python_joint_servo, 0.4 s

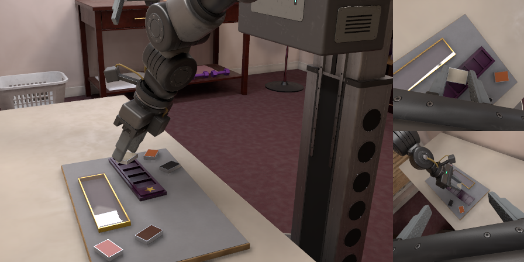R joints 94 37 -73 143 -66 -21 -40, 442 -57 306, 42 65 -63, 82 -58 -5, 110. L joints 98 30 -124 111 -32 -17 -68, 541 122 78, 31 -37 -87, -78 -63 -1, 37. Torso joints 696. Camera 741 890 427, -39 -85 -37, -91 41 1
right.servo_j([1.639, 0.650, -1.267, 2.497, -1.144, -0.365, -0.691])
right.gripper.move(0.110)
left.servo_j([1.710, 0.516, -2.172, 1.936, -0.566, -0.288, -1.184])
left.gripper.move(0.037)
torso.move(0.696)

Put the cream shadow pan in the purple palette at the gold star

right.servo_j([1.639, 0.652, -1.267, 2.496, -1.143, -0.363, -0.692])
left.servo_j([1.679, 0.631, -2.195, 1.809, -0.520, 0.109, -1.863])
left.gripper.move(0.026)
